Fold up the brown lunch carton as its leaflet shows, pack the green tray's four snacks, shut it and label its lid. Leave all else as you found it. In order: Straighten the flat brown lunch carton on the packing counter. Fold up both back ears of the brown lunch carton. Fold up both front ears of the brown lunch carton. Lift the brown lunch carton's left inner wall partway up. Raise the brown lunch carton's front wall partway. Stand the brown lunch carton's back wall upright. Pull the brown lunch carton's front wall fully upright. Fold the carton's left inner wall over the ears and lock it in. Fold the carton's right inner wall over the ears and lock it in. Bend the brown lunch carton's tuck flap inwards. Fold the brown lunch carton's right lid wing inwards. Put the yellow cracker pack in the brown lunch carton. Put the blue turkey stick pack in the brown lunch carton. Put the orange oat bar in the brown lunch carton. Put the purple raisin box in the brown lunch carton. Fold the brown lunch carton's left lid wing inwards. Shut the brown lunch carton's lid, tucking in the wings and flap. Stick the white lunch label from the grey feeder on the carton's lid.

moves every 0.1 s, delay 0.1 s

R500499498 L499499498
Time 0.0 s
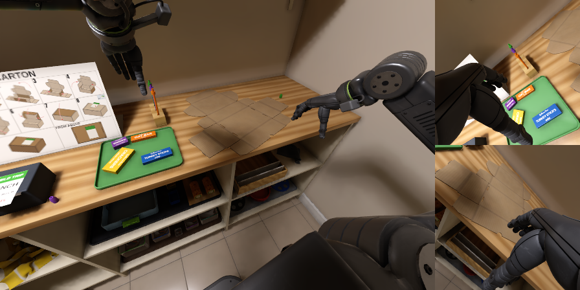C544 R569573345500600500453500588081t513490603i518589604m503590605r489590602l476588586e621563273 L456540344500600500547500412081t513510603i518411604m503410605r489410602l476412586e431497255 E472544

L500500498
R499500499
R499500499e500496498 Le500496502
Re500493497 Le499493502
Re501491495 Le499490502
Re501490494 Le499489503
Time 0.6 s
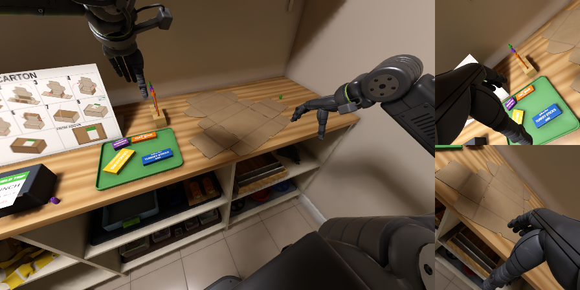C544 R568576345500600500453500588081t513490603i518589604m503590605r489590602l476588586e621564272 L456543344500600500547500412081t513510603i518411604m503410605r489410602l476412586e431497255 E472544

Re501488493 L499500498e498487503
Re500486493 L499500499e498484504
Re500484492 Le498483504
Re500483492 Le499481504
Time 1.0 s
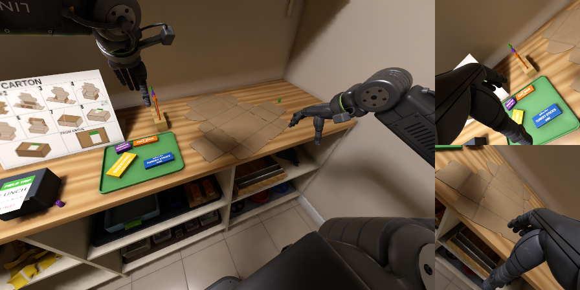C544 R569582345500600500453500588081t513490603i518589604m503590605r489590602l476588586e621565269 L456549344500600500547500412081t513510603i518411604m503410605r489410602l476412586e430498256 E472544

Re500481492 Le499481505
Re500481492 Le499480505
Re500480492 Le499480506
Re500480493 Le500480506
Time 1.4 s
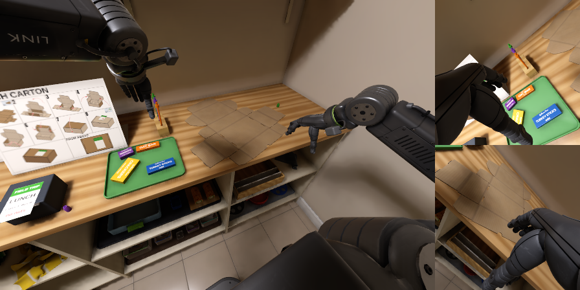C544 R569591345500600500453500588081t513490603i518589604m503590605r489590602l476588586e621567267 L456558344500600500546500411081t513510603i518411604m503410605r489410602l476412586e429500258 E472544

Re500480494 Le500480506
Re500480494 Le501481507
Re500479495 Le501481507
Re500479496 Le501481507
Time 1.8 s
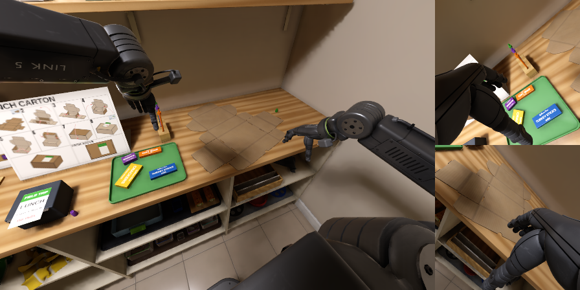C544 R569600345500600500453500588081t513490603i518589604m503590605r489590602l476588586e621569264 L456567344500600500547500412081t513510603i518411604m503410605r489410602l476412586e429501260 E472544

Re499478496 Le502481508
Re499477497 Le502481508
Re500478498 Le502482508
Re500480499 Le502485507
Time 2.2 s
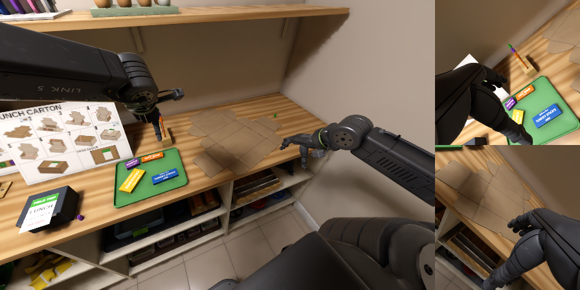C544 R569609345500600500453500588081t513490603i518589604m503590605r489590602l476588586e621571263 L456576344500600500546500411081t513510603i518411604m503410605r489410602l476412586e430504262 E472544

Re500483499 L499499498e502488506
Re500486500 Le502490505
Re500489500 Le502492505
L499498498
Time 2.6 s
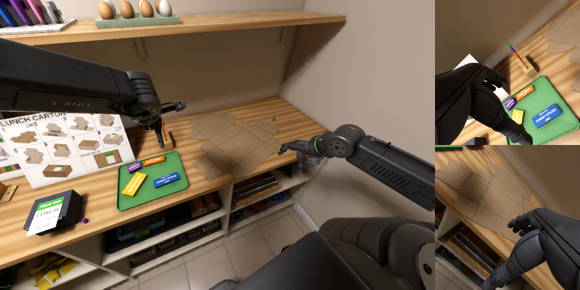C544 R569615345500600500453500588081t513490603i518589604m503590605r489590602l476588586e621571263 L456582344500600500547500411081t513510603i518411604m503410605r489410602l476412586e430506264 E472544

R500498498e500494500 Le501496503
hold
hold
hold
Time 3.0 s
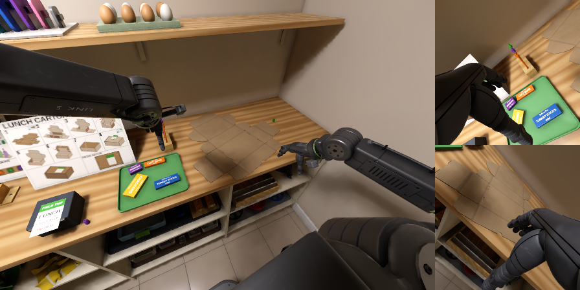C544 R569617345500600500453500588081t513490603i518589604m503590605r489590602l476588586e621571262 L456584344500600500547500412081t513510603i518411604m503410605r489410602l476412586e430506264 E472544

R499498499
B501497500
B504491499
B507484497
B510476495
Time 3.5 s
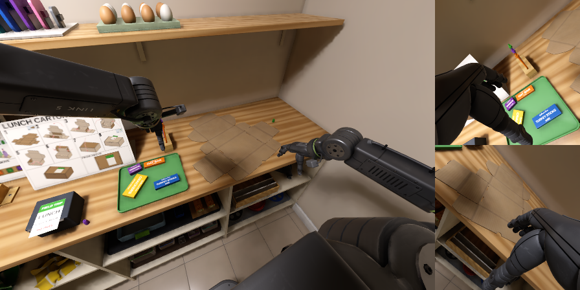C544 R569616346500600500453500588081t513490603i518589604m503590605r489590602l476588586e623571265 L456584344500600500547500411081t513510603i518411604m503410605r489410602l476412586e432506267 E472544

B513468494
B517460494
B519455493
B521450491
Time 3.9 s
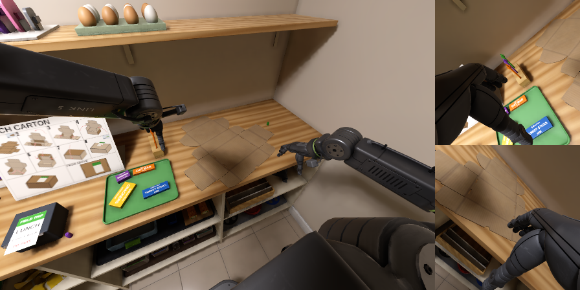C544 R569616346500600500453500588081t513490603i518589604m503590605r489590602l476588586e623571265 L456584344500600500547500411081t513510603i518411604m503410605r489410602l476412586e433506268 E472544

B522446490
R500499498 B524443490
B525441490
B525440490
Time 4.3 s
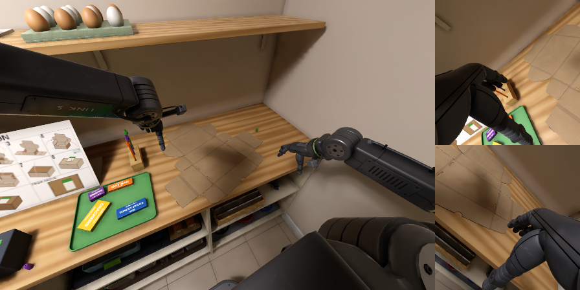C544 R569617346500600500453500588081t513490603i518589604m503590605r489590602l476588586e623571265 L456584344500600500547500411081t513510603i518411604m503410605r489410602l476412586e433506268 E472544

B525440490
B524442490
B523445491
B522448492
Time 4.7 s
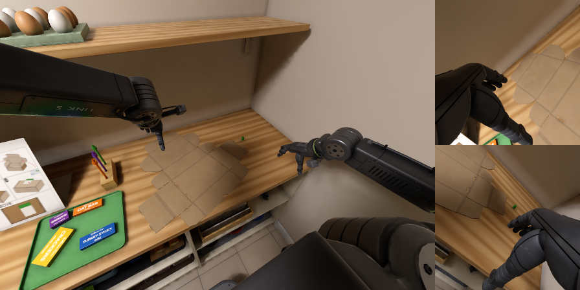C545 R568617345500600500453500588081t513490603i518589604m503590605r489590602l476588586e623571264 L456584344500600499547500412081t513510603i518411604m503410605r489410602l476412586e432506266 E472544

B520452492
B517458492
B515465494
B512471495
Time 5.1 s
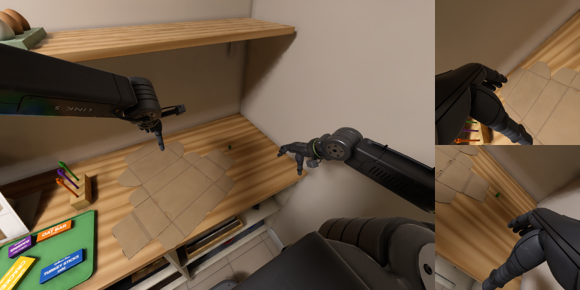C545 R568617345500600500453500588081t513490603i518589604m503590605r489590602l476588586e621571263 L455584343500600499547500412081t513510603i518411604m503410605r489410602l476412586e431506265 E472544

B509479496
B506487498
L499499497
hold
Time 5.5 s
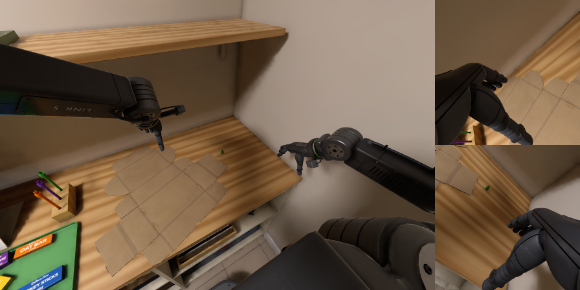C545 R568617345500600500453500588081t513490603i518589604m503590605r489590602l476588586e620571262 L455584343500600500547500412081t513510603i518411604m503410605r489410602l476412586e429506263 E472544

hold
hold
hold
hold
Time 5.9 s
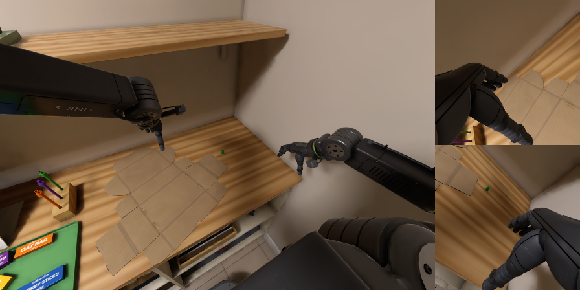C544 R569616345500600500453500588081t513490603i518589604m503590605r489590602l476588586e621571263 L456584344500600500547500411081t513510603i518411604m503410605r489410602l476412586e431506265 E472544

hold
hold
hold
hold
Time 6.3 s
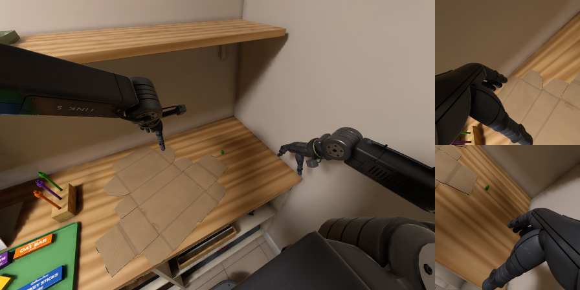C544 R568617345500600500453500588081t513490603i518589604m503590605r489590602l476588586e621571262 L456584344500600500547500411081t513510603i518411604m503410605r489410602l476412586e430506264 E472544

hold
hold
E502500
E519504
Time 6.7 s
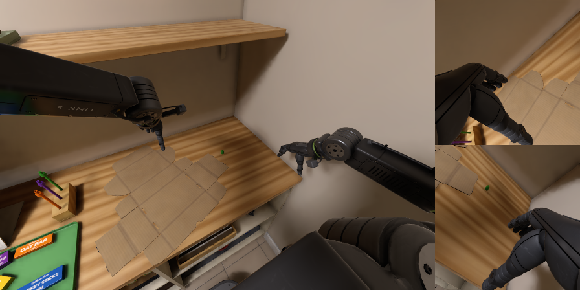C544 R569617345500600500453500588081t513490603i518589604m503590605r489590602l476588586e621571263 L456584344500600500547500411081t513510603i518411604m503410605r489410602l476412586e430506264 E472544

E548509
E579515
E599519
E598519
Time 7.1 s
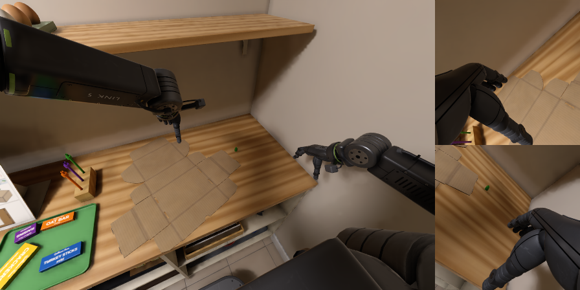C547 R591616329500600500473500596081t513490603i518589604m503590605r489590602l476588586e625571238 L481583351500600500527500404081t513510603i518411604m503410605r489410602l476412586e439505279 E484546

E577515
hold
hold
hold
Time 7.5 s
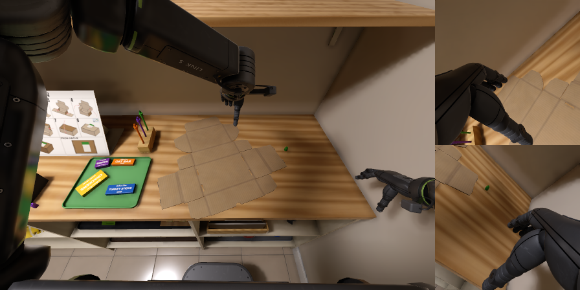C550 R617615298500600500504500600081t513490603i518589604m503590605r489590602l476588586e621569200 L519582353500600500496500400081t513510603i518411604m503410605r489410602l476412586e457504297 E502550

hold
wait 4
L500500498500499498500
L504502497498496495500
L508505495497493491500e498509507
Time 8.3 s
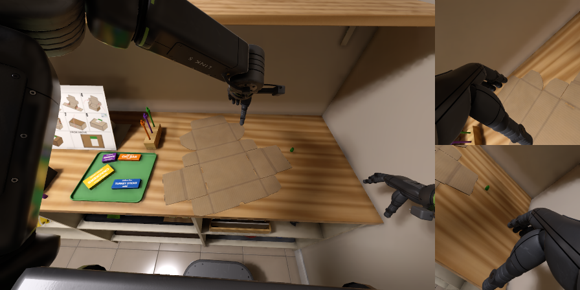C550 R618615296500600500505500600081t513490603i518589604m503590605r489590602l476588586e621569198 L521582352501600500495500400081t513510603i518411604m503410605r489410602l476412586e458504297 E503550

L513507493495489487500e496513511
L516509492493486483500e494517513
L520510491491482478500e494520515
L522510490489477475500e492525516
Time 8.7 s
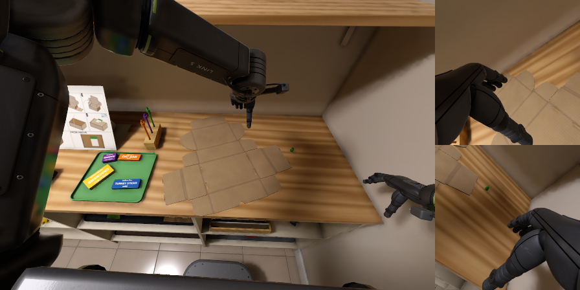C550 R618615296500600500505500600081t513490603i518589604m503590605r489590602l476588586e621569198 L527585350518598494509492401081t513510603i518411604m503410605r489410602l476412586e457510302 E503550

L524509490487473472500e491529518
L524508490484469469500e490533519
L523507492481464467500e488537519
L520506495478460465500e487541518
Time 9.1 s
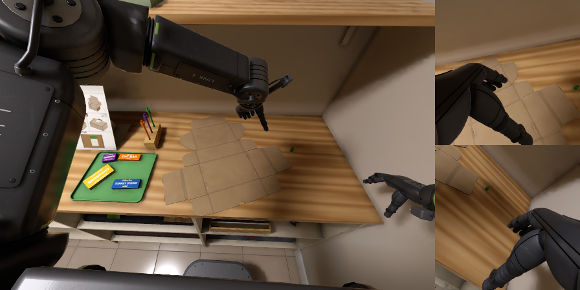C550 R618615296500600500505500600081t513490603i518589604m503590605r489590602l476588586e621569198 L537588347553584491535469412081t513510603i518411604m503410605r489410602l476412586e453520308 E503550

L516505499475455464500e486545517
L511504504471451464500e485549515
L504504508468448464500e482551512
L497507513465445464500e482554509
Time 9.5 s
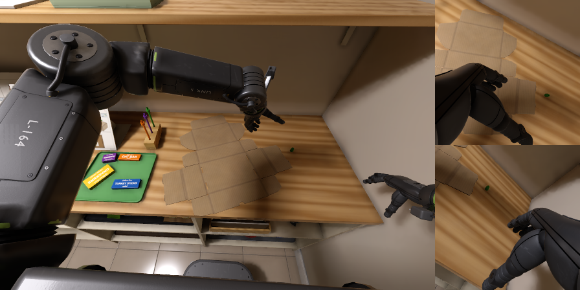C550 R618615296500600500505500600081t513490603i518589604m503590605r489590602l476588586e621569198 L544588348584553508551427454081t513510603i518411604m503410605r489410602l476412586e447537313 E503550

L489510516463442465500e480553505
L481514519460439467500e481556501
L473519520458438468500e479557497
L466524520456437469500e478556493
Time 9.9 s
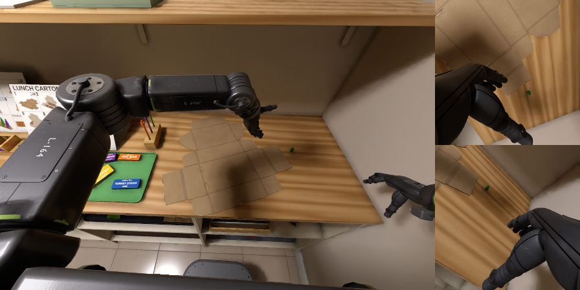C550 R618614296500600500505500600081t513490603i518589604m503590605r489590602l476588586e621569198 L540591355580531551521405524081t513510603i518411604m503410605r489410602l476412586e440556314 E503550

L460530519455436471500e478553489
L456535516455437473500e479551486
L452538513455437475500e480549483
L450540509456439476500e480546480
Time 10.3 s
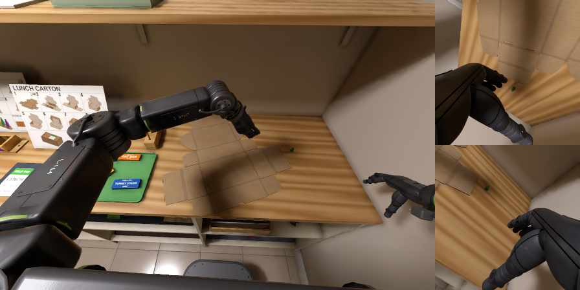C550 R618614296500600500505500600081t513490603i518589604m503590605r489590602l476588586e621569198 L525603363539547579455435561081t513510603i518411604m503410605r489410602l476412586e433574310 E503550

L449541505458441478500e480543477
L450541502460443480500e481539476
L451540499463446482500e482535476
L453538497465449484500e483530476
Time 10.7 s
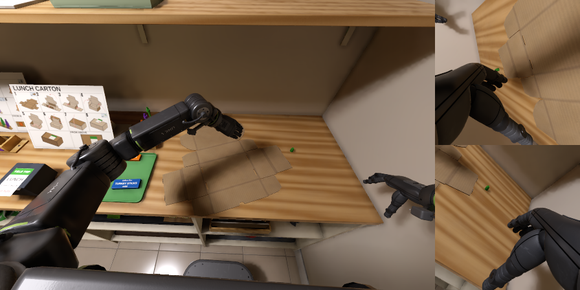C550 R619615296500600500505500600081t513490603i518589604m503590605r489590602l476588586e621569198 L506619365504580560407481531081t513510603i518411604m503410605r489410602l476412586e426589301 E503550

L456535495469453486500e484526476
L459532494472457488500e486522477
L464528493476462489500e488518479
L468524494480467491500e489515482
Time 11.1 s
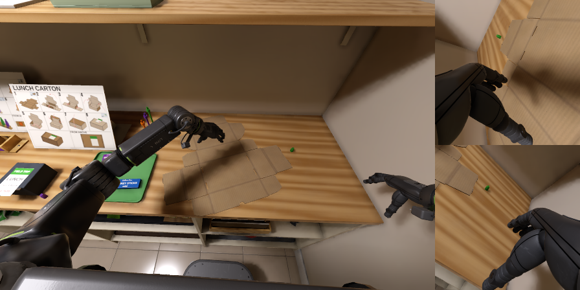C550 R619614296500600500505500600081t513490603i518589604m503590605r489590602l476588586e621569198 L491632362494597524403500478081t513510603i518411604m503410605r489410602l476412586e420597293 E503550

L473520494484472493500e491512485
L478516495487478495500e493509488
L484511496491484496500
L490506497495490498500
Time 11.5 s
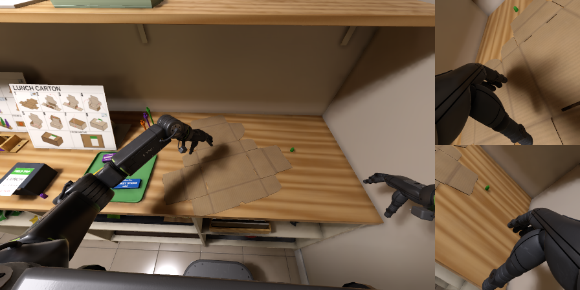C550 R619614296500600500505500600081t513490603i518589604m503590605r489590602l476588586e621569198 L482639360499600503415500447081t513510603i518411604m503410605r489410602l476412586e417601288 E503550

L495502498498496499500
hold
hold
L499499499500500500500
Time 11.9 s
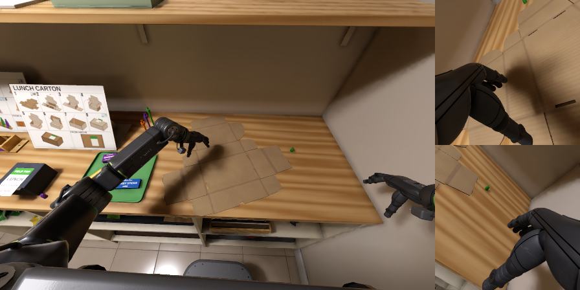C550 R619615296500600500505500600081t513490603i518589604m503590605r489590602l476588586e621569198 L480640359500600500419500442081t513510603i518411604m503410605r489410602l476412586e417601288 E503550

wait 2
R499500500501501500500
R500501503502502501500
R501504507504504502500e499509502
R502507512506506503500e498515503
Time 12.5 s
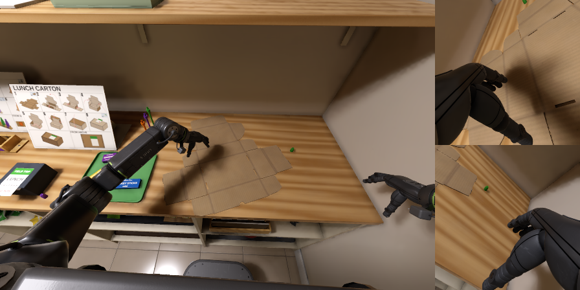C550 R619615298499600502507498600081t513490603i518589604m503590605r489590602l476588586e621570199 L480640359500600500419500442081t513510603i518411604m503410605r489410602l476412586e417601288 E503550

R502509517509509504500e497520506
R500512523512510506500e496523508
R497514528514511508500e495527511
R493515534516511509500e494531516
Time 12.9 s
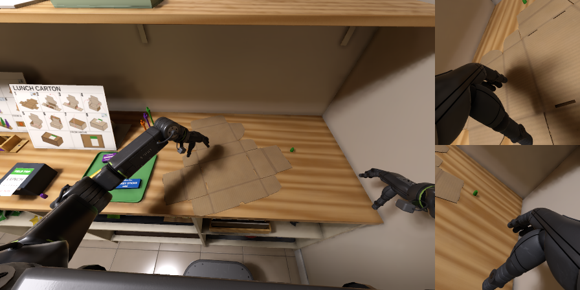C550 R619620306493599515519487597081t513490603i518589604m503590605r489590602l476588586e620578202 L480640359500600500419500442081t513510603i518411604m503410605r489410602l476412586e417601288 E503550

R487515541518510511500
R479514547520508512500e493536526
R469512552522505513500e491537532
R457507557523501514500e490536538
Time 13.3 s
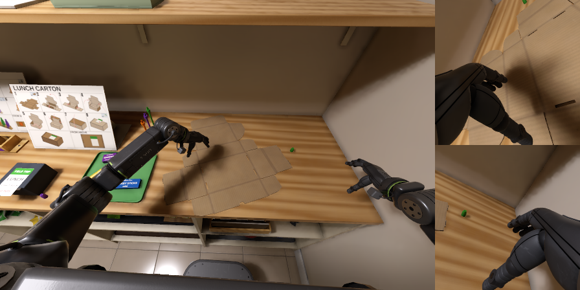C550 R613625323482591538532469590081t513490603i518589604m503590605r489590602l476588586e618590210 L480640359500600500419500442081t513510603i518411604m503410605r489410602l476412586e417601288 E503550

R444501560523496515500e489534545
R432493562524491514500e489530552 L499500499
R422482560526485511500e489524557
R412471555529478506500e490516561
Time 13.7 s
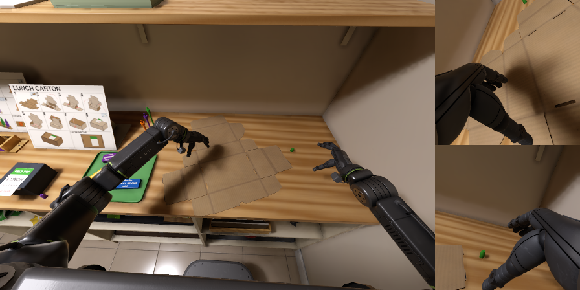C550 R591623345464573559532450581081t513490603i518589604m503590605r489590602l476588586e614601227 L480640359500600500419500442081t513510603i518411604m503410605r489410602l476412586e417601288 E503550

R403463545530470501500e490507563
R395464530528462497500e491499565
R393472514522456492500e491492564
R398486498516453486500e492485562
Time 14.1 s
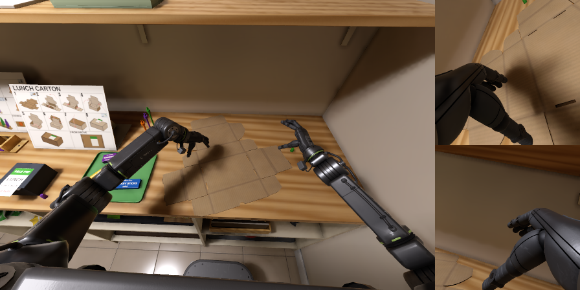C550 R555611358440553560500425566081t513490603i518589604m503590605r489590602l476588586e611602249 L480640359500600500419500442081t513510603i518411604m503410605r489410602l476412586e417601287 E503550

R409502486508453480500e493479559
R427517479502455474500e493474555
R450530477497460468500e494470550
R473537478494466464500e494467544
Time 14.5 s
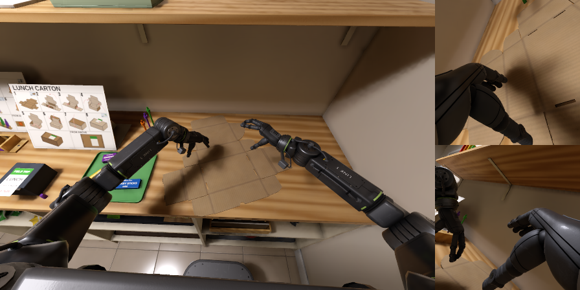C550 R527615352433569528447429547081t513490603i518589604m503590605r489590602l476588586e608594268 L481640359500600500419500442081t513510603i518411604m503410605r489410602l476412586e417601287 E503550

R495540483492473461500e495466538
R512538489492481461500e495467533
R525533496492487462500e495469528
R531526500494492466500
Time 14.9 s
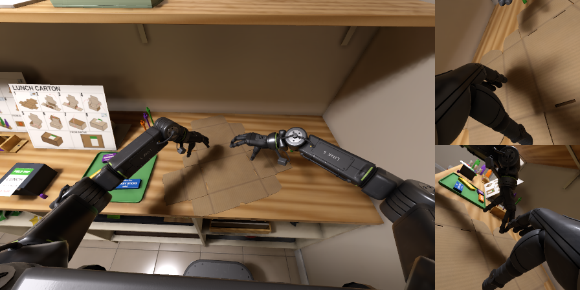C550 R529630347466594505412467532081t513490603i518589604m503590605r489590602l476588586e607583279 L480640359500600500419500442081t513510603i518411604m503410605r489410602l476412586e417601287 E503550

R532518503496496471500
R528511504497498477500
R520506503498500483500
R512503501499500490500
